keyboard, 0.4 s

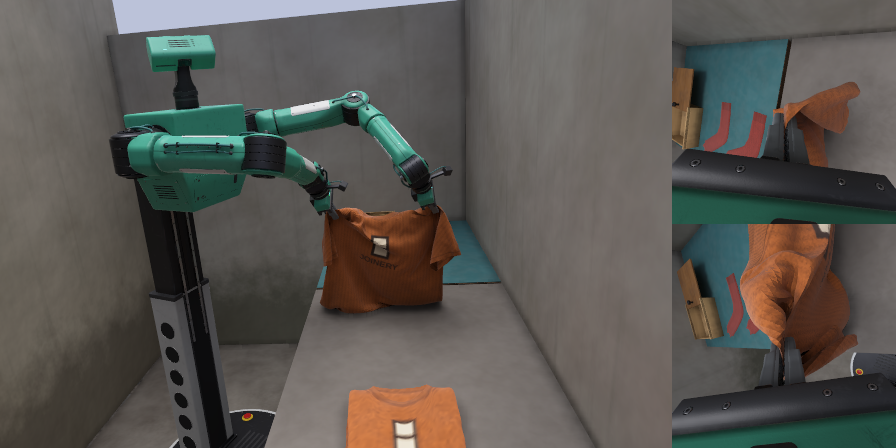R -39 440 1621, 32 79 52, -8 57 -82, 3. L 301 438 1592, 39 77 51, -7 58 -81, 3. Base. Camera 840, -2 28 96, 100 8 0

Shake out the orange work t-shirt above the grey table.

R> d3 w25 e1 x3 L> d3 w22 x3 B 12 -27 0.6
